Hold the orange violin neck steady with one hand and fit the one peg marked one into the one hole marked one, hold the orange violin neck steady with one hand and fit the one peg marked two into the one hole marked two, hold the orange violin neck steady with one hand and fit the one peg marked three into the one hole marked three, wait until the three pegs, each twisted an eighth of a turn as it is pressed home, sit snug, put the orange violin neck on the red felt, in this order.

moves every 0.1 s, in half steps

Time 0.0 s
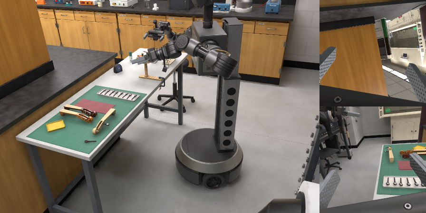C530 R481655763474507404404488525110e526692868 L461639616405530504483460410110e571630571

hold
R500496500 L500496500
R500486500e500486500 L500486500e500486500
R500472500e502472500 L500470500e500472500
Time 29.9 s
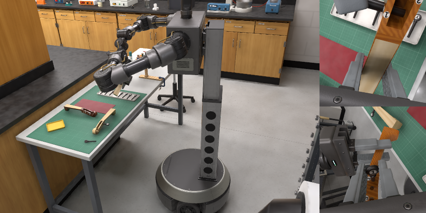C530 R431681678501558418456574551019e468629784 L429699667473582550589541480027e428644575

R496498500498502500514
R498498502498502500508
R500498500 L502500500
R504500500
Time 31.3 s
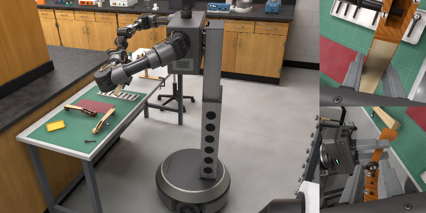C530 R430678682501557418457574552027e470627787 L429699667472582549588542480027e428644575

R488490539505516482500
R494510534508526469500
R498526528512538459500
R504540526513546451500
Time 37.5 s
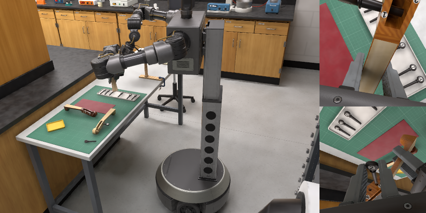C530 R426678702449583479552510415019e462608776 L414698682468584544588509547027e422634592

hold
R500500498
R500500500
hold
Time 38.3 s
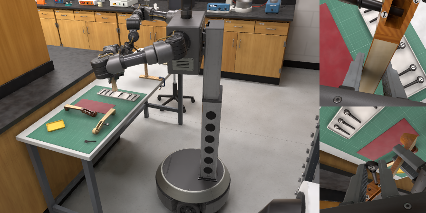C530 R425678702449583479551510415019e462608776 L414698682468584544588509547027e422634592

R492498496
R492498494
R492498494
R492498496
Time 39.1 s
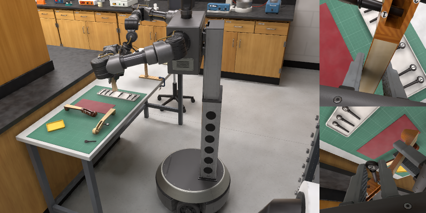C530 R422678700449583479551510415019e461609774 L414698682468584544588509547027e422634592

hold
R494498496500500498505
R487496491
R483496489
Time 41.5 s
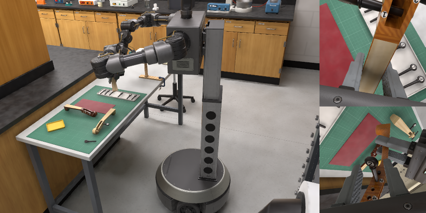C530 R420679700470572438556461427034e475626793 L414698682468584543588510547027e422634593

R506506500465494484500
R506504500465494484500
R506504498465494484500
R506504498465494484500
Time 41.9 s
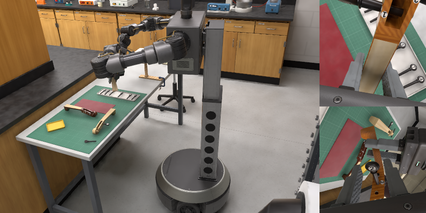C530 R421680699480557420553438442034e481635797 L414698682468584543588510547027e422634593

R506504498467496486500e516532505
R504504500473496488500
R504502500481498491500
hold
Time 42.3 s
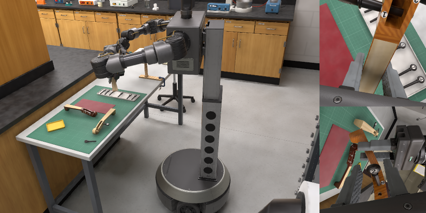C530 R422681699486544411548425455034e484641797 L414698682468584543588510547027e422634593

hold
hold
R500500500500500500466
hold
hold
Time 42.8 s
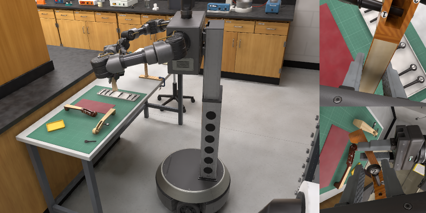C530 R422681699486544411548425455021e484641797 L414698682468584543588510547027e422634593

hold
hold
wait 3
R500498498502500498500
R502496498502500496500
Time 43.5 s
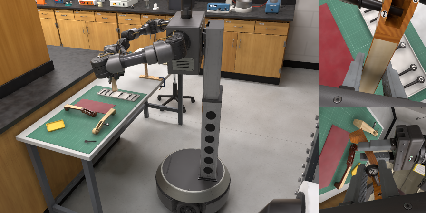C530 R422681699487545411548425455019e484641797 L414698682468584543588510547027e422634593

R502496498504502492500
R502494498505502488500
R500494498505502486500
R500494498505502486500
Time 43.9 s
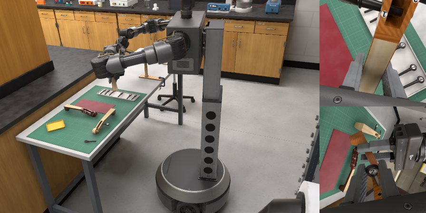C530 R422680699489548413541423452019e482639796 L414698682468584543588510547027e422634593

R502496498505502490500
R502496500504502492500
hold
hold
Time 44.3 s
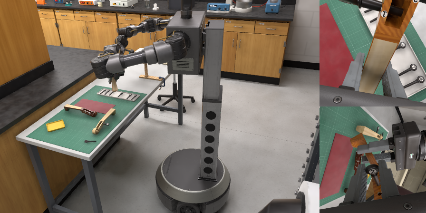C530 R422679699491551414536421449019e481637795 L414698682468584543588510547027e422634593

hold
R496500498
R494498496502500500500
R492498496
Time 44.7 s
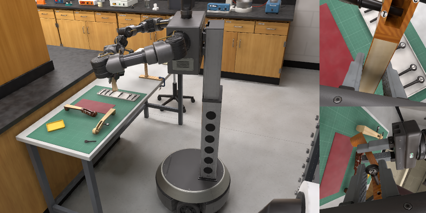C530 R422679699491552415536422449019e480637795 L414698682468584543588510547027e422634593

R492498494
R492500494
R494498496
R494498496 L502500500498502502500
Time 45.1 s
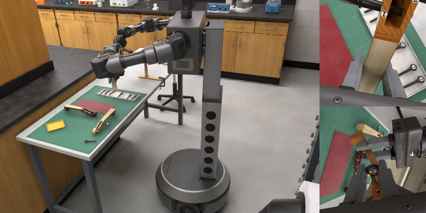C530 R420679698491552415535422449019e479637794 L414698682468584543588510547027e422634593

R494498496 L504500502496504504500
R492498494 L506500504496506506500
R490498495502502502500 L506500504494508508500
R492498496515504509500
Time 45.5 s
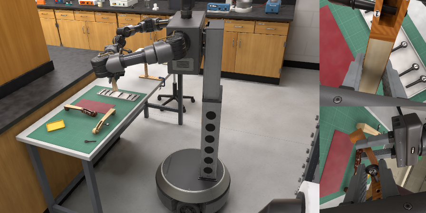C530 R419679697491553416536423447019e477636793 L414698682466584541588514545028e422633594

R492498496527504516500
R494498496535504520500
R494498494537506522500
R494500496537506522500
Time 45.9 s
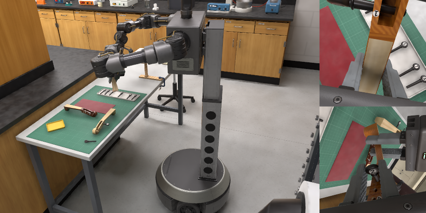C530 R418679697480571432543444429019e474629791 L414698682465584542588514545028e422633594

R494500498537504522500
R494498498537504522500 L506500504
R494498496537504522500e466454462
R494498496537504522500
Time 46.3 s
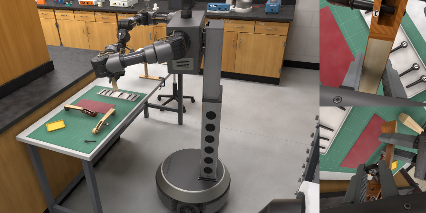C530 R418679698467582454546472416019e469620786 L414697682465584542588514545028e422633594

R494498496537504522500
R494498496537504520500
R494498496535504520500
R496498498523502513500 L504500502500502498500
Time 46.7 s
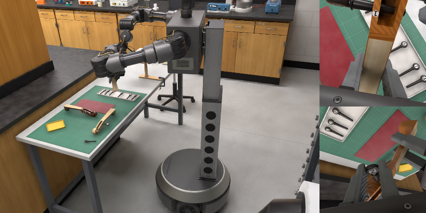C530 R417680698454586477545500411019e461612774 L414698682465584542588514545028e422633594

R502498498 L502500502502500496500
R506498502 L500500502502498496500
R508500504 L498500502502496496500
R506500504 L496498500502496496500
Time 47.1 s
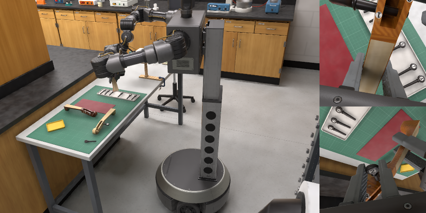C530 R418679698453586478545502411019e460610773 L415698683467584542588511546027e422633594

R506500502500498500514
R502500500500498500508
hold
L498500498
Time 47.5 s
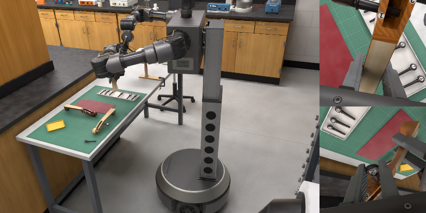C530 R418679698453585478545501411020e460611773 L414698682468584543588510546027e422633593

R502500502
hold
hold
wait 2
R502494502
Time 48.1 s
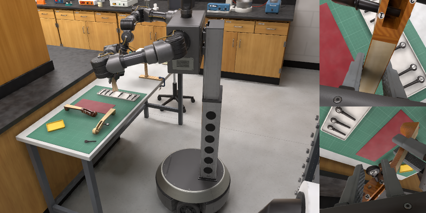C530 R418679698453585478545501411027e460611773 L414698682468585543588510547027e422633593

R506488504
R514478507e506472506
R521474513502500500497e509470510
R518470525502494500500e520478529
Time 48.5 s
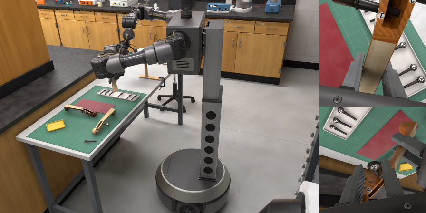C530 R420676700453585478545502411027e461607774 L414698682468585543588510547027e422634593

R504474540502488498500e529486542
R477488555504478496500
R454506565506468494500
R438528568508460492500
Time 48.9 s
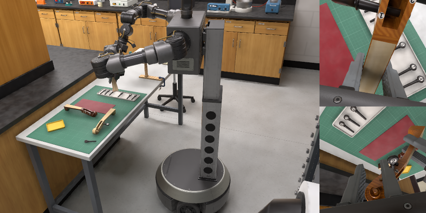C530 R417673710459587474558503419024e468607784 L414698682468584543588510547027e422634593

R430546566508456492500
R435570556506454494500
R446588543504452496500 L502498498500502500500
R460604530504454496500e476544469 L508498496498506504500
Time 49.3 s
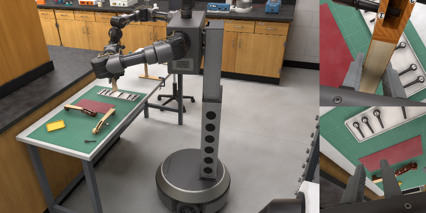C530 R403686722474590466582502442024e468615785 L414698682468585543588510547027e422634593

R471612518502458498500e476544461 L515498491496512508500
R482618505500462498500 L529498482493526514500
R492614496500466500500 L537498478489538521500
R497600488500474500500 L541502476486550527500
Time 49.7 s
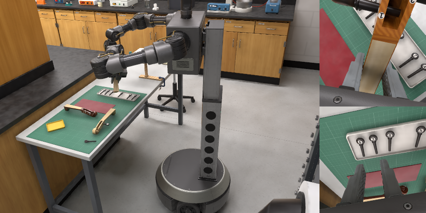C530 R399710725486591460594500467024e462625776 L419697679467583544593521530027e422633591

R497578486500484500500 L535506480482556533500
R499552488500492500500 L523508487482556533500
R500528492 L510510495486548527500
R500512496 L500510500489534519500
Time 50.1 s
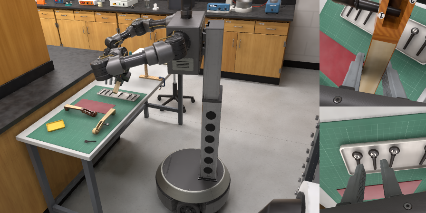C530 R398722722490591459597500475024e460633769 L424699676466582547590543491027e423635587

L498508502493522512500
R500500500 L498502502498510506500
hold
hold
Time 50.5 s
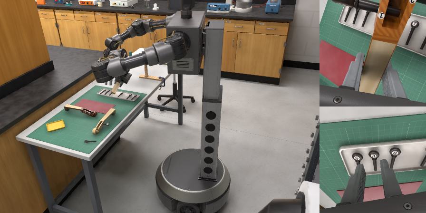C530 R398722722489591459597500475024e460633769 L424700676466581548586548480027e424636586

L500498500500500500500
hold
R502506496
R502516492500498500500 L502500500
R501526484
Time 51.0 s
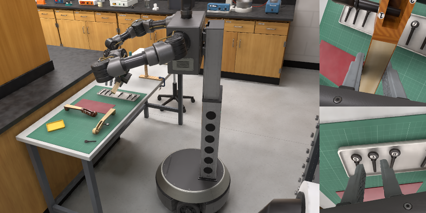C530 R398724721490591459597500475024e460634768 L424700676466581548586548480027e423636586

R501534480
R499536480
R497532484
R499522490
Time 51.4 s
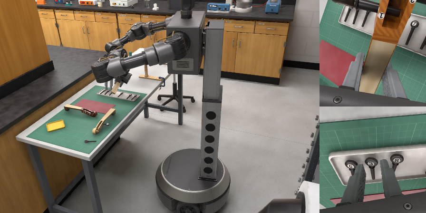C530 R398731718490591459597500475024e458639763 L424700676466581548586548480027e424636586

R500514494
R500506498
R500502498
hold
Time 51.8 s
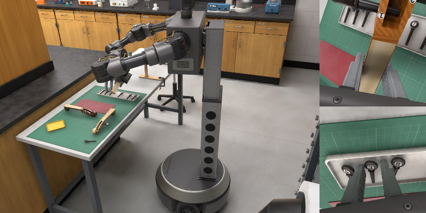C530 R398732717490591459597500475024e458640762 L424700676466581548586548480027e423636586

R500502500502500500496
hold
hold
hold
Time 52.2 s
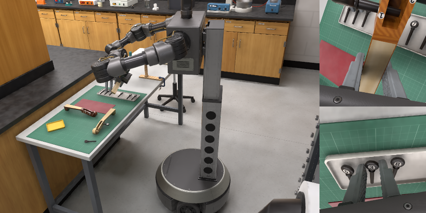C530 R398732717490591460597500475020e458640762 L424700676466581548586548480027e424636586

R500502500500500500496
hold
R500502500500500500496
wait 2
R500494500 L500502500
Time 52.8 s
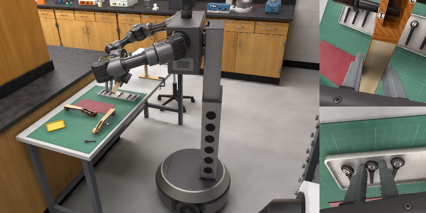C530 R398732717490591460597500476019e458640762 L424700676466581548586548480027e424636586

R500484500
R502466498500494504500 L500504500
R506452496500486506500
R512438491503472512500 L502502500e500498500
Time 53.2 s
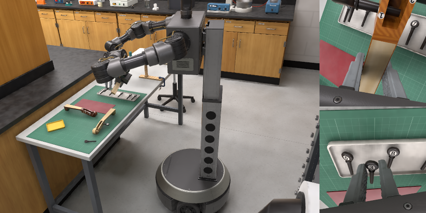C530 R399725716489591460598503482019e459636765 L424701676466581548586548480027e424637586

R517430485505458518500 Le498494500
R523428479507444524500e499432522
R527430476510436525500e499426514
R529430474510432527500
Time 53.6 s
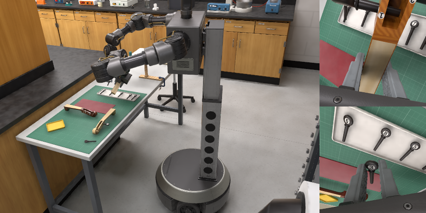C530 R403710712490591461595520523019e459623770 L424701677466581548586548480027e423636586

R529430476508430528500
R529428476508428530500
R527430476508430528500
R527432474510432527500
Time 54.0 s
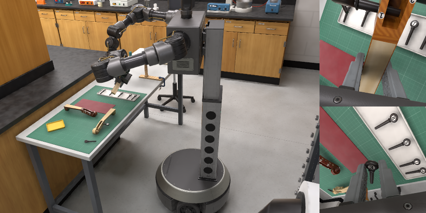C530 R409696707490592461566535567019e460609772 L424701677466581548586548480027e423636586

R529430474510430527500
R529430474508430528500
R527430476508430528500e512430493
R527434476508432528500e511430487
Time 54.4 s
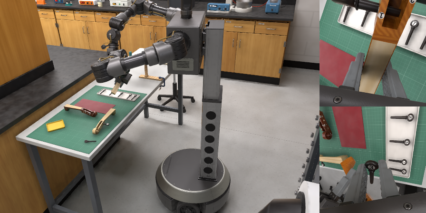C530 R415681702491592462517539591019e462595771 L424701676466581548586548480027e423636586

R529438476508436526500
R529450476507444522500
R527468480505456516500
R525490486503474510500
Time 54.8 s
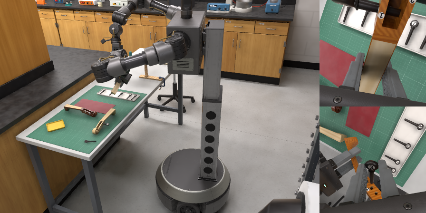C530 R421672697491592463478534591019e464585769 L424701676466581548586548480027e423636586

R521504491500486504500
R516508493
R510508495
hold
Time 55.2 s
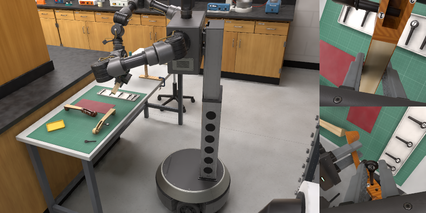C530 R423674696492592463474534590019e464585769 L424701677466581548586548480027e423636586

hold
R500500500
hold
R500500500500500502500
R500502500
R502502502
